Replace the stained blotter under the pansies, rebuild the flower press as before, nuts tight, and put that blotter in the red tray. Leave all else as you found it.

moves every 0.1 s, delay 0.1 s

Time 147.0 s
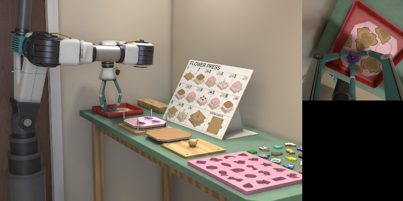C512 R448635831500600500548500412033t500478699i520512699m479512699e488561752

Ri499499500m501499500
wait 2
R499489500
R499478498
R503470491
R507470479
R515476463e517485464
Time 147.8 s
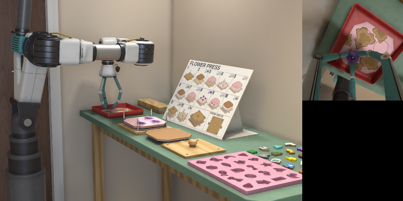C512 R449629830500600500548500412033t500478699i520512699m479512699e489557749

R522482449
R526486441
R527488438499501500500t500501500
R527488438
R527488438
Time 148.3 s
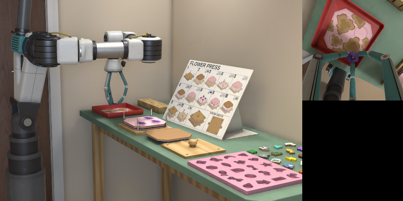C512 R458622810500600501548501412033t500478699i520512699m479512699e497553730

R527488438
R527489437
R527490437
R526493437
R527495438
